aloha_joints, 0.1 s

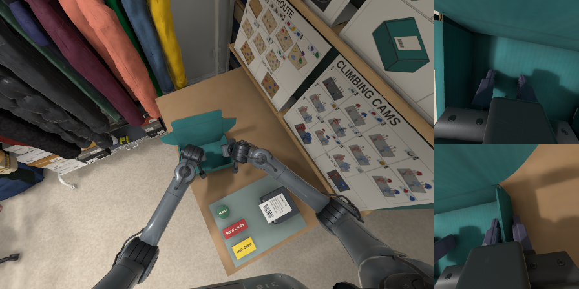R joints 15 24 -44 90 -22 -54 65, 512 -99 40, 48 17 -86, 13 -98 -12, 23. L joints 10 1 -34 81 7 -79 34, 476 58 17, 21 2 -98, 12 -99 0, 40. Torso joints 768. Base. Head -9 69. Camera 216 -8 855, 36 -5 -93, -15 -99 0
[0.169, 0.025, -0.590, 1.415, 0.121, -1.376, 0.591, 0.42, 0.267, 0.421, -0.763, 1.569, -0.392, -0.936, 1.135, 0.25, 0.768, 0.000, 0.000, 0.000, -0.151, 1.201]

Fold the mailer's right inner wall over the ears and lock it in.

[0.164, 0.027, -0.593, 1.398, 0.120, -1.358, 0.591, 0.42, 0.297, 0.430, -0.834, 1.554, -0.304, -0.983, 1.095, 0.17, 0.767, 0.000, 0.000, 0.000, -0.150, 1.200]
